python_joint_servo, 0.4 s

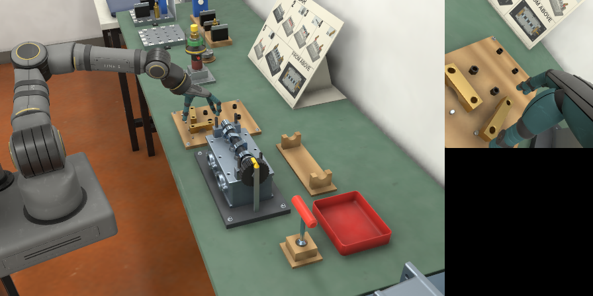R joints 94 -67 90 113 82 46 -22, 511 129 59, 0 0 -100, 99 -16 0, 81, tips 13 -9 104, 20 84 106, 5 88 105. Torso joints 515. Base. Camera 54 -957 784, 35 73 -59, 89 -46 -4
arm.servo_j([1.645, -1.178, 1.567, 1.968, 1.433, 0.811, -0.387])
arm.gripper.move(0.081)
arm.move_thumb(0.013, -0.009, 0.104)
arm.move_index(0.020, 0.084, 0.106)
arm.move_middle(0.005, 0.088, 0.105)
torso.move(0.515)
base.move(0.000, 0.000, 0.000)

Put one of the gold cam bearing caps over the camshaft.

arm.servo_j([1.670, -1.178, 1.663, 1.988, 1.501, 0.730, -0.435])
arm.gripper.move(0.079)
arm.move_thumb(0.013, -0.007, 0.104)
arm.move_index(0.020, 0.086, 0.105)
arm.move_middle(0.005, 0.086, 0.106)
